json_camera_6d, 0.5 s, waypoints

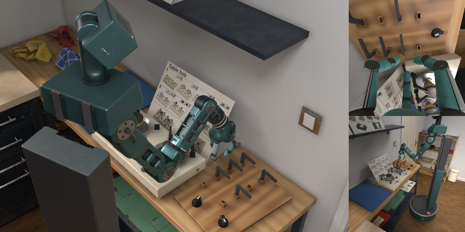R 172 143 1671, -3 77 64, -100 -3 -2, 37, tips 0 -26 152, 23 14 152, -23 13 153. Base. Camera 1343, 0 -78 -63
{"arm": {"position": [0.172, 0.143, 1.671], "rotation": [-0.001, 0.643, -0.766, -0.999, -0.027, -0.021], "gripper": 0.037, "thumb": [0.000, -0.026, 0.152], "index": [0.023, 0.014, 0.152], "middle": [-0.023, 0.013, 0.153]}, "base": [0.000, 0.000, 0.000]}

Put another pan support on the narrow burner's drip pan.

{"arm": {"position": [0.241, 0.222, 1.637], "rotation": [0.097, 0.628, -0.772, -0.995, 0.060, -0.076], "gripper": 0.038, "thumb": [0.000, -0.026, 0.153], "index": [0.023, 0.013, 0.152], "middle": [-0.023, 0.014, 0.152]}, "base": [0.000, 0.000, 0.000]}
